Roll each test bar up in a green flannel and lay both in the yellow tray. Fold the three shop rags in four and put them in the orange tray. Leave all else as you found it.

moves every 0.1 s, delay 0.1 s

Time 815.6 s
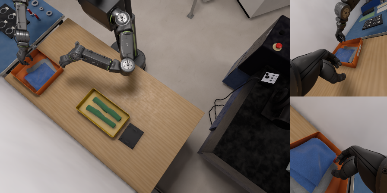C573 R301788403500600501440501420023t513522604i518557605m503557605r489557602l477559592e314726496 L373776393479597513596518520024t513479604i517442605m503442605r490442602l477440591e476757374

R504496531504499497500
hold
hold
hold
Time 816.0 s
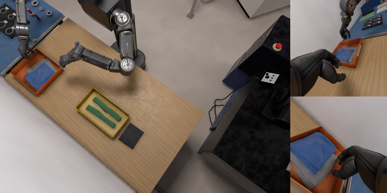C573 R302787411503600504441505419023t513522604i518557605m503557605r489557602l477559592e313726503 L373776393480597513596518520024t513479604i517442605m503442605r490442602l477440591e475757374

hold
hold
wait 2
R500500500
hold
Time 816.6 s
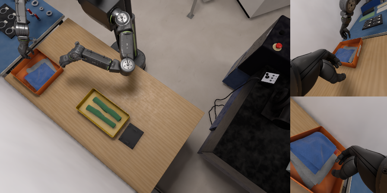C573 R302787411503600504441505419023t513522604i518557605m503557605r489557602l477559592e313726503 L373776393480597513596518520024t513479604i517442605m503442605r490442602l477440591e475757374

hold
hold
R505493508499500500500t500497500i500504500m500503500r500503500l500504500 L506496501499497500500t500503500i500497500m500497500r500497500l500497500
R509487514498499501500t500491500i500509500m500509500r500509500l500509500e501492515 L511493502499495500500t500508500i500491500m500491500r500492500l500492500
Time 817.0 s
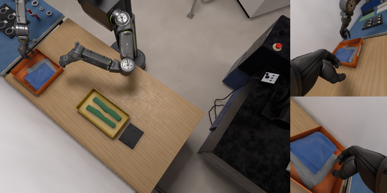C573 R302787411503600504441505419024t512521604i518557605m503558605r489558602l477559592e313726503 L373776393479597513596518521025t513480604i517442605m503442605r490441602l477439591e476757374

R512483519498499502500t500486500i500514500m500514500r500512500l500514500e501491520 L515491503499493500500t500514500i500486500m500486500r500487500l500487500
R513482520498499502500t500483500i500517500m500517500r501514501l500515499 L516490503498493499500t500517500i500483500m500484500r500484500l500487500
R513482520498499501500t500484500i500516500m500515500r500516500l500514497 L516490502498493499500t500516500i500485500m500486500r500485500l500489498
R512483520498499501500i500510500 L515491502498493499500t500510500
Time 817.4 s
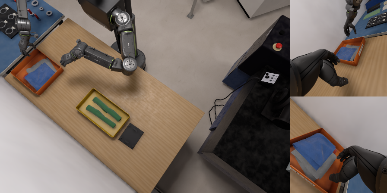C573 R306781418501600501442501419060t512504605i518576605m503576605r490575603l476578591e313723511 L379773393479597509594518528061t513497605i517423606m503424606r490424603l477423591e479755374

R512483520498499501500 L515491502499492499500l500496498
R512482520498499502500 L515490502499492499500
R513482520498499502500 L515490502498493499500
R513482520498499501500 L516491502498493499500m500499500
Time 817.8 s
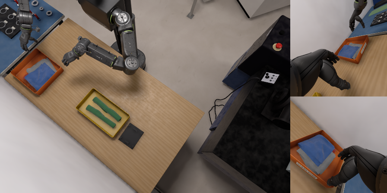C573 R310776424499600498443498418070t512498604i518581605m503580605r489581602l476581589e313723518 L383770393479598506592517536069t513502604i517419605m503420606r490419602l477422591e482753375

R512483520498499501500 L516491502498493499500e510488501
R512483520498499501500 L515490502498492499500e508485501
R512483520498498502500 L515490502498492499500e509486501
R513482520 L515490502499493499500
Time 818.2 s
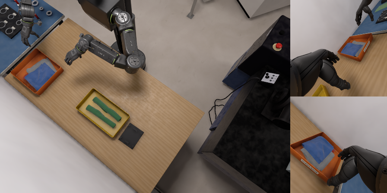C573 R314769431497600495444494417070t512498604i518581605m503580605r489581602l476581589e314724528 L389766394480598501588518545070t513502605i517419605m503419606r490419602l477422591e486749375

R513483520498499501500 L516491502499493499500e509485503
R512484519498499501500 L515491502499493499500e508484503
R509488513 L511494502
hold
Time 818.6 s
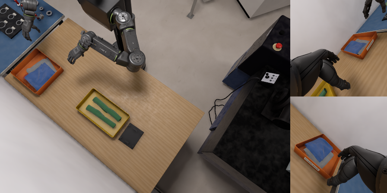C573 R318764438495600492445491417070t512498604i518581605m503580605r489581602l476581589e315726535 L394763394480598499584518551070t513502605i517419605m503419606r490419602l477422590e489744376

hold
hold
hold
L501499501
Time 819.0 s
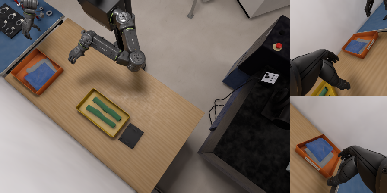C573 R318763438495600493445491417070t512498604i518581605m503580605r489581602l476581589e315726535 L394764394481598499584517552070t513502605i517419605m503419606r490419602l477422590e489744376

R501499502
L501498501
hold
L501499501
hold
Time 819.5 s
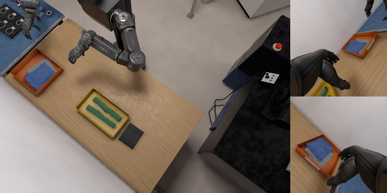C573 R318763438496600493445491417070t512498604i518581605m503580605r489581602l476581589e315726535 L394763394481598499584517551070t513502605i517419605m503419606r490419602l477422590e489743376

hold
hold
hold
hold
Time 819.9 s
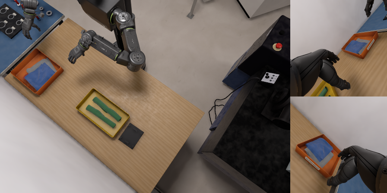C573 R318763438496600493445491417070t512498604i518581605m503580605r489581602l476581589e315726535 L394763394481598499584517551070t513502605i517419605m503419606r490419602l477422590e489743376

hold
hold
hold
hold
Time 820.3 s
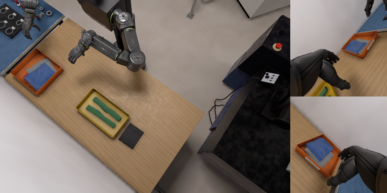C573 R318763438496600493445491417070t512498604i518581605m503580605r489581602l476581589e315726535 L394763394481598499584517551070t513502605i517419605m503419606r490419602l477422590e489744376

done
